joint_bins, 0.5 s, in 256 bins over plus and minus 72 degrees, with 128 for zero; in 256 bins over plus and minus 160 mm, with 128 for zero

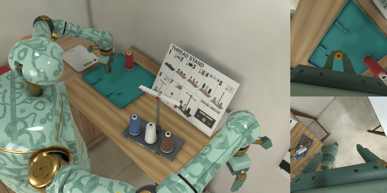R joints 116 45 -92 67 -133 139 151, 530 -355 426, 0 0 -100, 0 -100 0, 110. L joints 20 88 -38 101 107 -83 0, 344 520 116, 0 0 -100, 61 80 0, 26. Torso joints 409. Base. Camera 168 -726 1236, 20 65 -73, 96 -29 0

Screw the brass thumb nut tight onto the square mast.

128 128 128 128 128 128 128 255 163 100 127 135 140 74 203 0 128 128 128 128
